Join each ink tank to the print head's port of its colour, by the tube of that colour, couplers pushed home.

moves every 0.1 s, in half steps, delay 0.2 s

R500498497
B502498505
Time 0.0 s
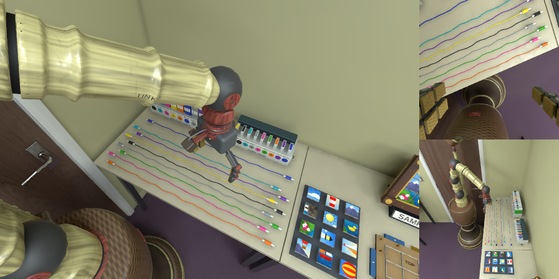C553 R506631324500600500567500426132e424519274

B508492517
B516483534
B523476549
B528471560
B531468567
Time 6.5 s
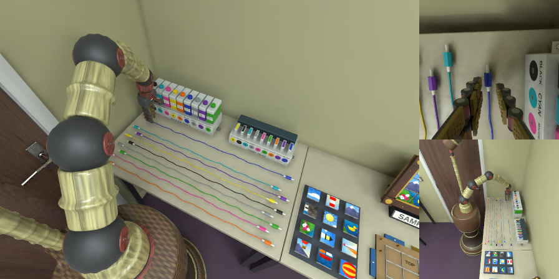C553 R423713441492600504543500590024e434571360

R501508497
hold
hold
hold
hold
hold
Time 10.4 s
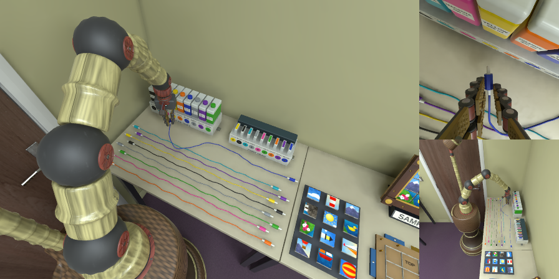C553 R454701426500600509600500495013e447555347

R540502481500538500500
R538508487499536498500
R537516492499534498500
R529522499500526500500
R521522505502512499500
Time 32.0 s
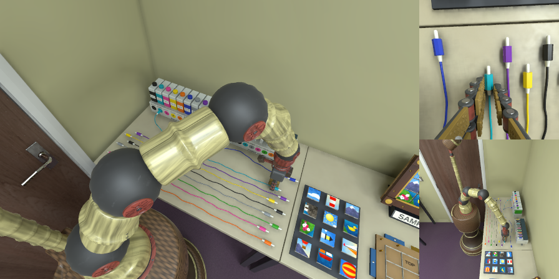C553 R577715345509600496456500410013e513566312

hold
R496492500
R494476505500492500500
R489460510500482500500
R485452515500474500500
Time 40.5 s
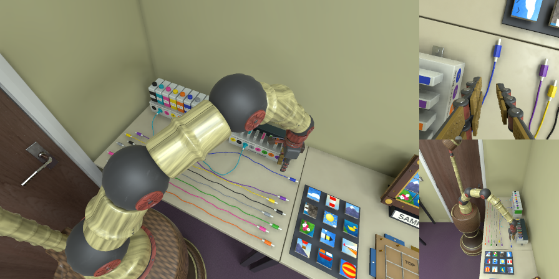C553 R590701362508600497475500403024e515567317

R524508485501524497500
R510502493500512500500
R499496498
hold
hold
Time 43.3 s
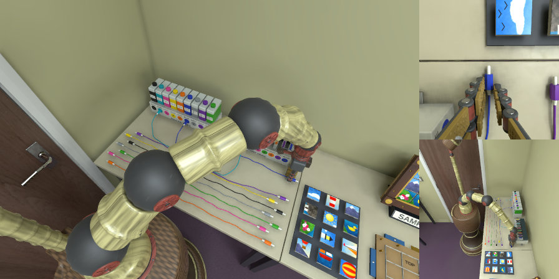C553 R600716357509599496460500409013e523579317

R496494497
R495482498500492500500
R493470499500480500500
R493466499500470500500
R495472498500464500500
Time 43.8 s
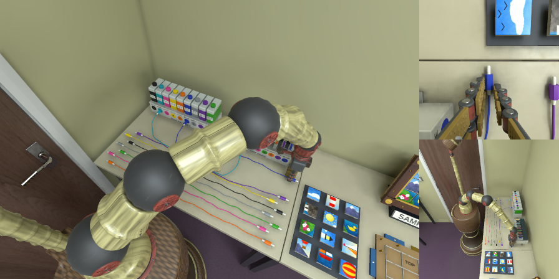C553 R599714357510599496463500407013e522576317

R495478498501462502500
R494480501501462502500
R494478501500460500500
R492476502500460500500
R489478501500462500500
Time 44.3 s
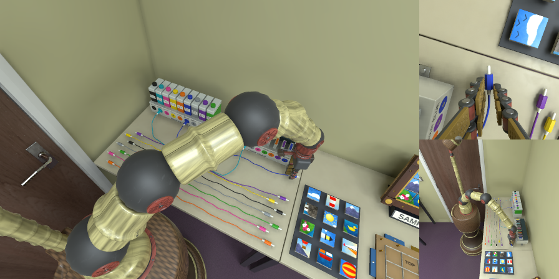C553 R598707357510600500500500400013e520572315

R490478503500462500500
R488480504500460500500
R487482505500460500500
R484486504500462500500
R483486507500462500500
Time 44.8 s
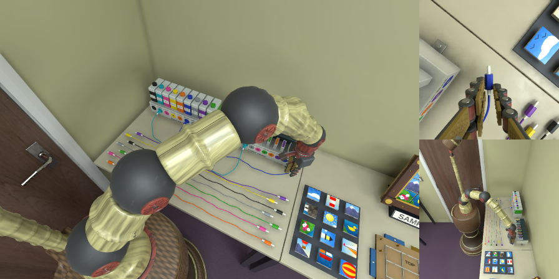C553 R596703358509600503533500406013e518568313

R481490507500460500500
R482494509501460502500
R482498509501462502500
R485500510500462500500
R485504510500460500500
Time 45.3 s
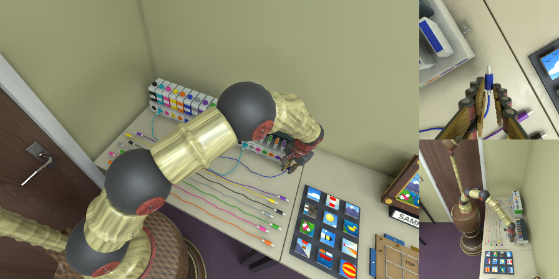C553 R592701360507600506565500424013e517566313

R489508510500460500500
R492510511500462500500
R495512512500464500500
R498516513500476500500
R502518512
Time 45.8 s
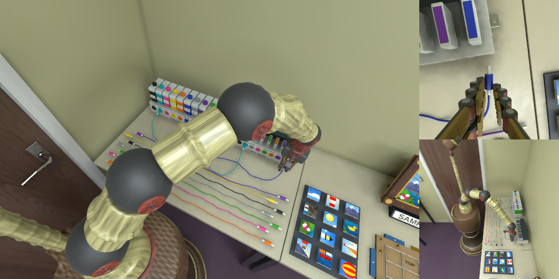C553 R590705363504600508589500454013e518568315

R500512509
R497502504502500499500
R497494499
hold
hold
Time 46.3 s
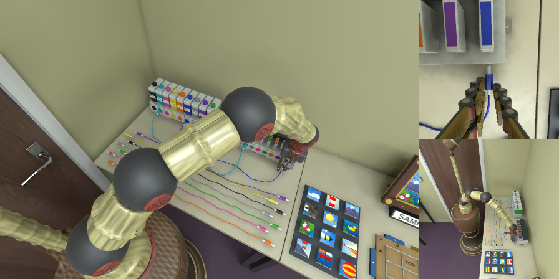C553 R590708365504600509591500458013e519571316

hold
hold
hold
hold
R497494499500498500500
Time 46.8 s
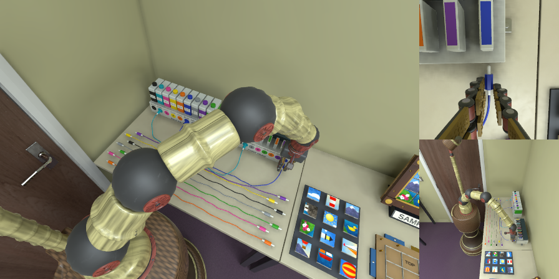C553 R590708365504600509591500458013e519571316

R499492503502496499500
R502492508
R504494512
R505496513
R503496514
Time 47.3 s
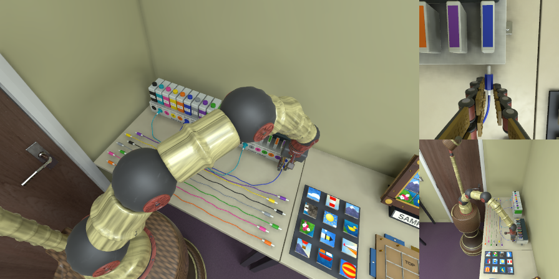C553 R591707367504599510591500459013e519572316

R507494521501500497500
R513492529504500495500
R516488535509500495500
R519486540511500494500
R520484543
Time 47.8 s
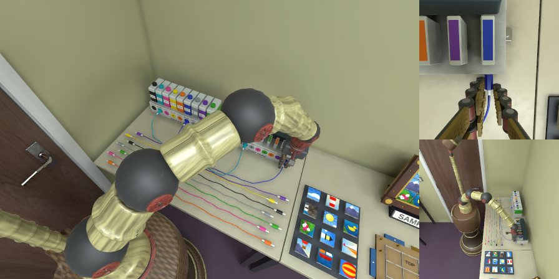C553 R592707369503600509591501459013e520574318

hold
R510488524508498494500
R505490509506498495500
R500492500504498495500
R495494496504498498500
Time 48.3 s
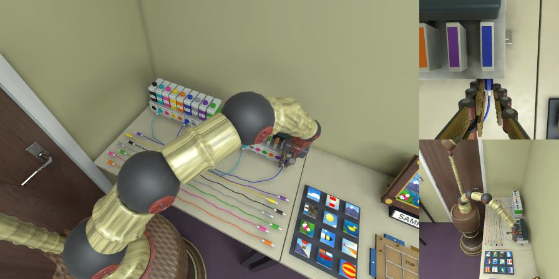C553 R593707370503600508591501458013e520575319

R495494496502498499500
R494494497
hold
hold
R494494497502498499511
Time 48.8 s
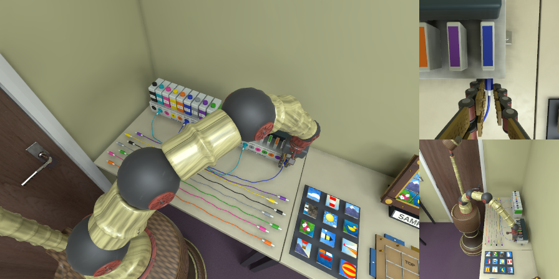C553 R593707370504600509591500459013e519573318

hold
hold
hold
hold
R499496498
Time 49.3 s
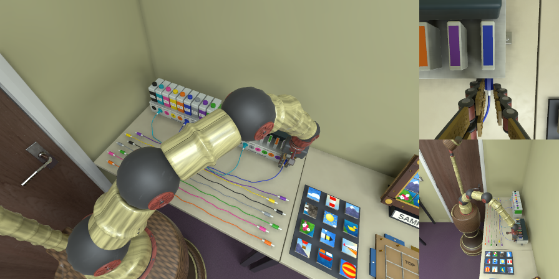C553 R592707370504599509591500459017e519573318

R498488492
R493468483500502500500
R488456477500512500500
R487462475500526500500
R487474475498534501500
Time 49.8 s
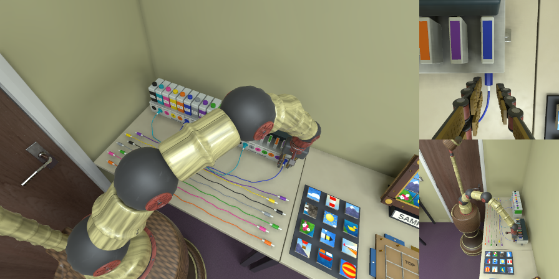C553 R592703367504599510591500458024e517568315

R490480476498538501500
R491484473500538500500
R490486472500538500500
R489488470500538500500
R491490469500536500500
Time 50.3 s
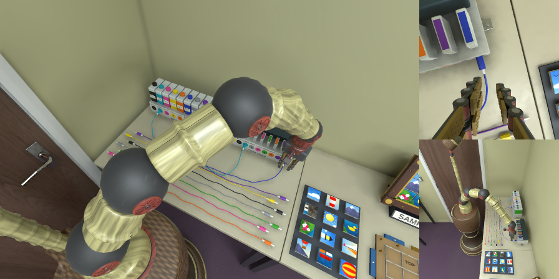C553 R589698361507599508573500431024e514562312

R490494467498536501500
R491498469498538501500
R489502470500538500500
R489502470500536500500
R491500469500536500500
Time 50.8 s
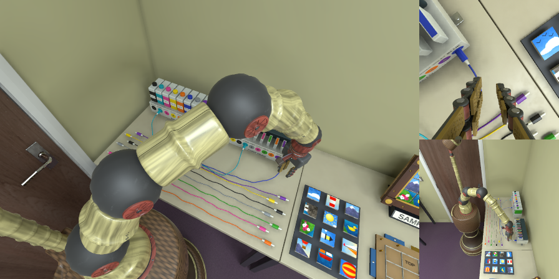C553 R587697353509600505544500410024e512559309

R491502469500538500500
R491506469498538501500
R492506471498536501500
R492506471500536500500
R490506472499538498500
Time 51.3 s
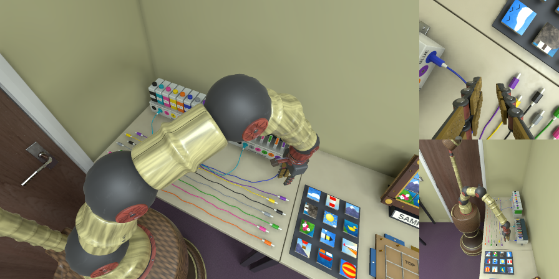C553 R585699345509600501511500401024e512558306

R490508472499538498500
R492510471500536500500
R492510471500536500500
R492510472500536500500
R492508480500528500500
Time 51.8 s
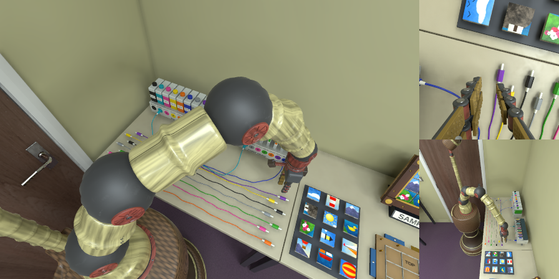C553 R584702337509600498477500403024e512558304

R494502489498514501500
hold
Re508498507
hold
hold
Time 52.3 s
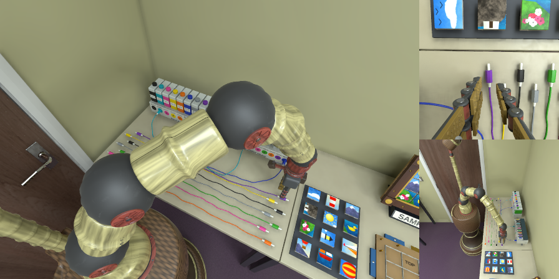C553 R583704334508600496461500408024e513558304

hold
R497516499502500499500
R497534499
R496542497
R499534498
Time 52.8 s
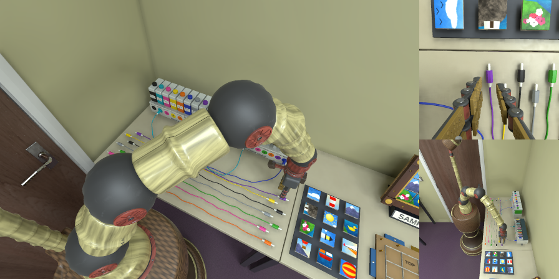C553 R583707334508600497461500408024e514560304

R496528497
R497518499
R497506499
hold
hold
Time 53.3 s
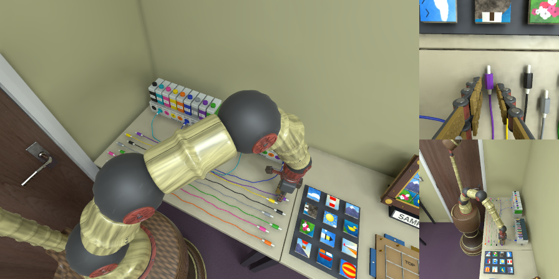C553 R583715333508600497461500408024e517565306

hold
R497498499499500498476
hold
R497496499
hold
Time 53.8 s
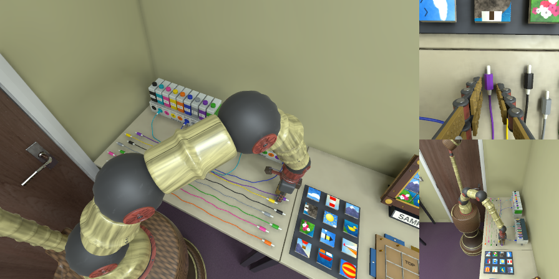C553 R583716333509600496461500408024e517565306

hold
hold
hold
hold
hold
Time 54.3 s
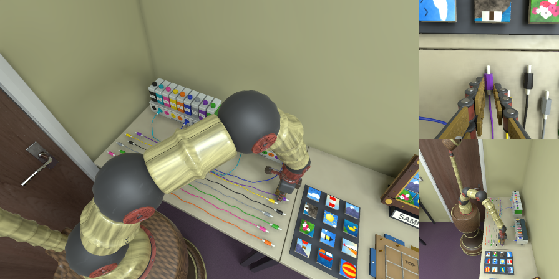C553 R583715333509600496461500408014e517565306

hold
hold
hold
R497494499500498500500
R497478504500490500500
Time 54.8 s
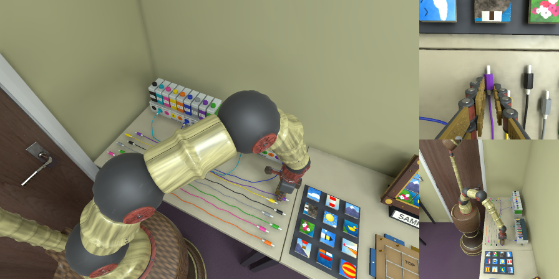C553 R583716333509600496461500408013e517565306

R497462508500480500500
R497456511500472500500
R496462513500464500500
R498468517500462500500
R497470520501462502500
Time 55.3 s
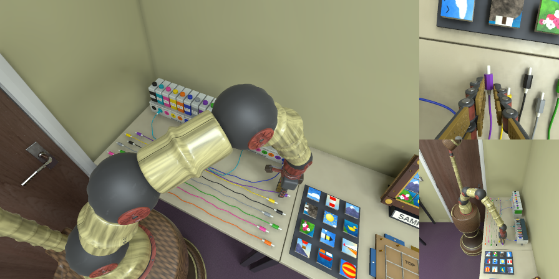C553 R583708336510599498481500402013e514560305

R497472524501462502500
R496476527500460500500
R495480530500460500500
R496484531502462499500
R496488531502462499500
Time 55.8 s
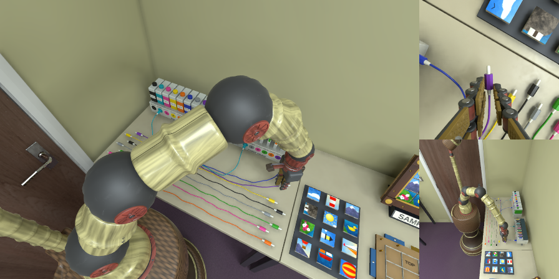C553 R582702343509600502517500401013e511557306

R494492532500462500500
R494494532500462500500
R495496534500460500500
R495494534502460499500
R495496534502462499500
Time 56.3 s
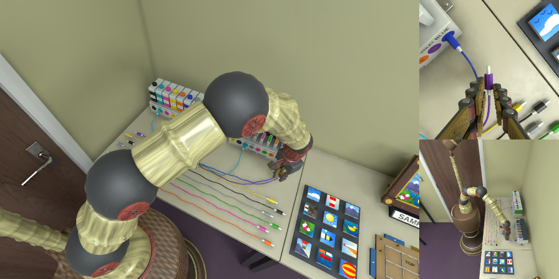C553 R582701352508600505551500414013e511558309

R497498533500462500500
R497500533500462500500
R497502533500462500500
R496508531500462500500
R500510530502460499500
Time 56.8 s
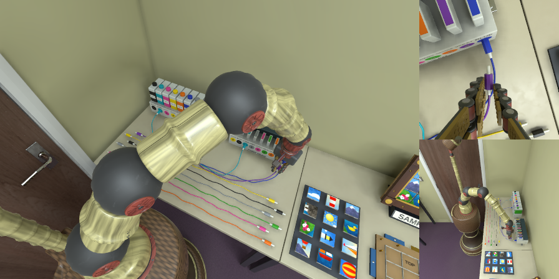C553 R581702362506600507580500440013e512561314

R500514527503464501500
R503518523500478500500
R503518519500492500500
R501510511
R499500503
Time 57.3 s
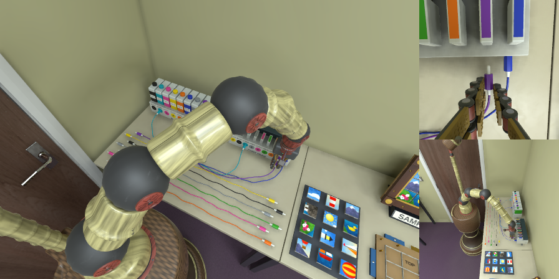C553 R582707368503600508591500459013e515567318

hold
hold
R498496501
R500496504500502500500
R503496510
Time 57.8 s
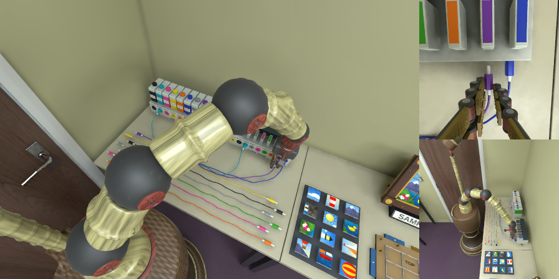C553 R582707369503600509591501458013e515568318

R504494512
R505494513
R505496513
R508494520504500495500
R512490528506500495500
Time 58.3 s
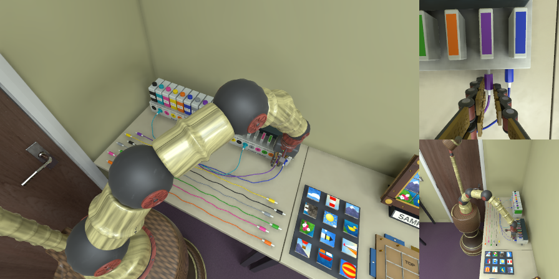C553 R584707372503600508590501457013e516570320

R515488533507500496500
R519486540509500495500
R519484540510500493500
R518484535
R512488523508500494500
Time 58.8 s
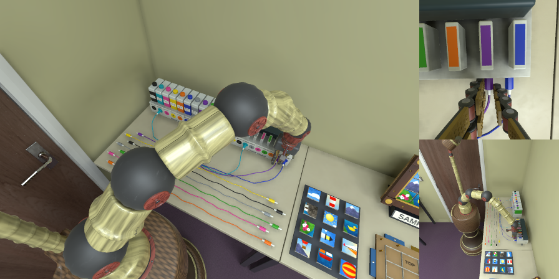C553 R585707374503600509590501457013e517572321

R506490511504500495500
R500492500503500496500
R495494496502500499500
R495494496
R495494496
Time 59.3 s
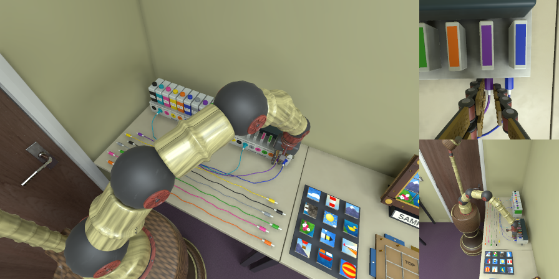C553 R585707374504600509590500457013e516571321

hold
hold
R495494496500500500511
hold
hold
hold
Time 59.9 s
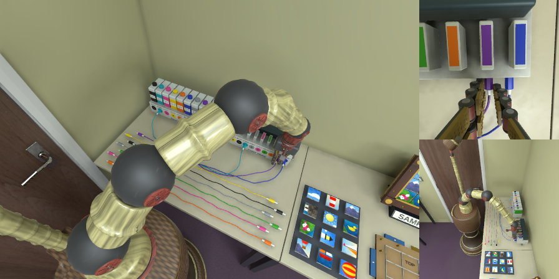C553 R585707374504600509590500457013e516570320

hold
hold
hold
hold
R492484497
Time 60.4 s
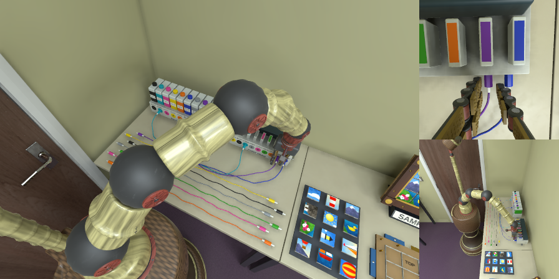C553 R585707373504600509590501457024e516570320

R481462490499498498500
R462448488499492498500
R438448494500484500500
R418462507500478500500
R406478519500476500500
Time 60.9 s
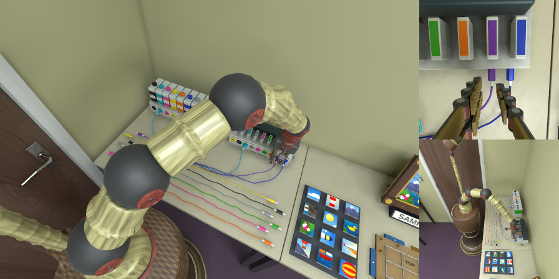C553 R577699371504600509593500463024e509561318

R400492525499474503500
R400496525499474503500
R401498527501476502500
R401498527501476502500
R401496527500474500500
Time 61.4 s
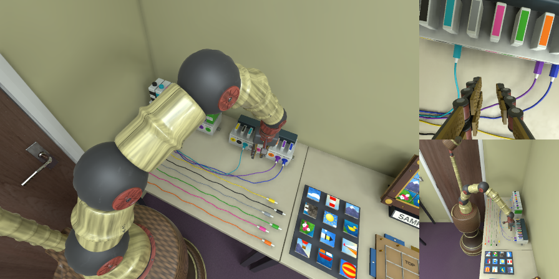C553 R552697377502600510599500485024e496553320

R400496525500474500500
R398498526501474502500
R401498527501474502500
R401498527499474503500
R401498527499474503500
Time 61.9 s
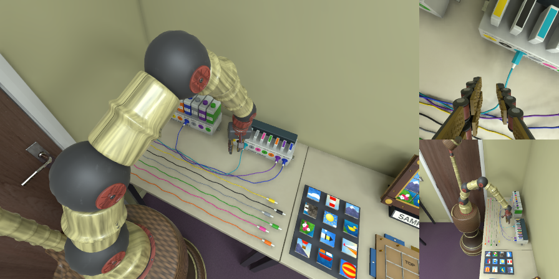C553 R528697384500600510600499506024e483548323

R404496527501476502500
R403498526501476502500
R403498526501474502500
R403498526501474502500
R403498526501474502500
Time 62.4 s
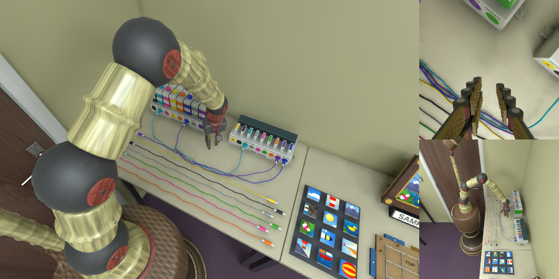C553 R499697392497600509595500532024e471546327

R403498526501474502500
R403498526501476502500
R403496526501476502500
R405496525501474502500
R405496525501474502500
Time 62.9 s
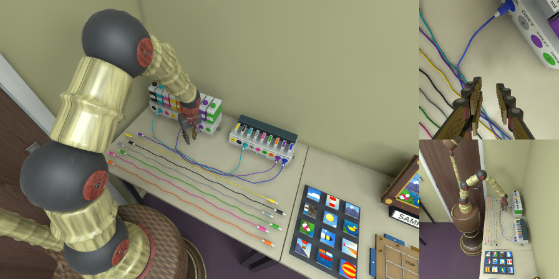C553 R475697398496600508586500551024e458545331

R405498525501474502500
R404496527501474502500
R404496527501476502500
R403498526501476502500
R405502525501474502500
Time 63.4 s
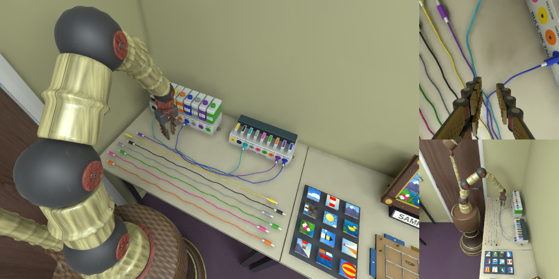C553 R449697406494600507571499570024e446547335

R406504526501474502500
R409512525501476502500
R414518522501478502500
R430522516499480503500
R448518513501484502500
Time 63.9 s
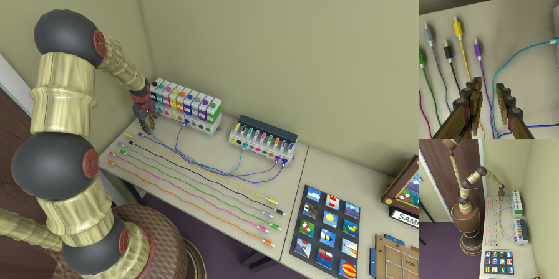C553 R421701413493600505552499586024e433552341

R470512507501490502500
R489502501
R499496498
hold
hold
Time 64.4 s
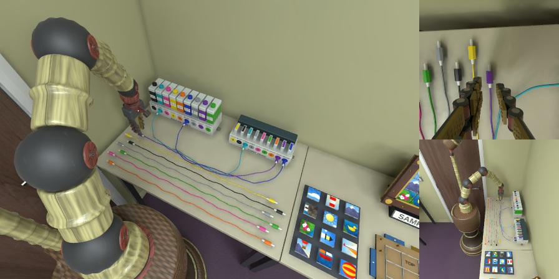C553 R414704416492600504545500589024e430555344

hold
hold
R503498496
hold
R503496496
hold
